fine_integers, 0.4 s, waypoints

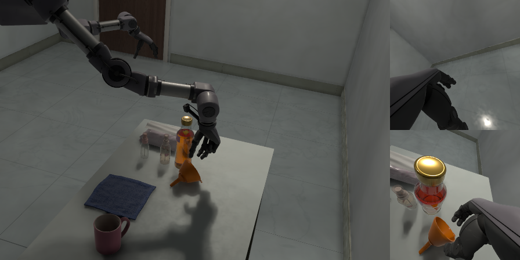R 512 -482 123, -43 -11 -90, 80 42 -43, 48, tips 15 17 124, 23 80 125, 5 79 125, -11 40 65, -27 38 60. L 593 425 162, 0 0 -100, -100 0 0, 96, tips 15 12 123, 26 -105 124, 5 -106 125, -16 -106 122, -40 -102 103. Base. Camera -48 -1606 953, 38 78 -50, 92 -39 9
51180,-48178,12267,-14728,-23692,4640,4765,1516,1682,12421,2347,7985,12539,500,7909,12501,-1134,4031,6540,-2710,3790,5951,59312,42486,16151,-22209,22200,16,9600,1501,1197,12309,2592,-10542,12444,500,-10618,12530,-1612,-10634,12168,-3972,-10201,10319,0,0,0

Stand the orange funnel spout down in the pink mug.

51336,-48338,11072,-14484,-23757,4938,4947,1519,1458,12414,2381,7941,12539,500,7998,12499,-1123,4034,6546,-2703,3802,5972,59342,42477,16150,-22215,22213,0,9600,1500,1194,12310,2592,-10540,12445,500,-10616,12531,-1612,-10633,12168,-3972,-10201,10319,6,12,0
